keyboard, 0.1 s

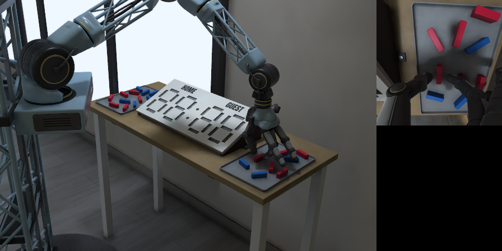R 266 782 1439, 2 100 -3, 68 -3 -73, 30, tips 0 -28 176, 30 124 157, 0 26 178, -30 121 160. Base. Camera 822, 0 43 90, 100 -1 0

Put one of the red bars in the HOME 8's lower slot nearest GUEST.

> f2 x7 thumb 0 2 0 middle 0 -2 0
